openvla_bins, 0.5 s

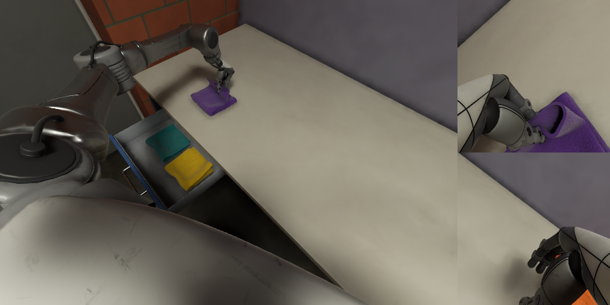R 670 250 346, 0 53 85, 76 -55 35, 46, tips 14 20 134, 25 82 135, 6 82 135, -11 82 131. L -33 -277 841, -22 66 72, -75 37 -55, 0, tips 17 -39 136, 25 -55 136, 7 -56 136, -11 -52 132. Base. Head 25 58. Camera 1430, 0 -53 -85

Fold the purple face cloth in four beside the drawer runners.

128 128 128 128 128 128 111 128 128 128 128 128 128 128 128 128 128 128 128 134 125 128 128 128 128 11 126 148 134 130 109 132 128 116 130 128 121 128 128 128 128 128 128
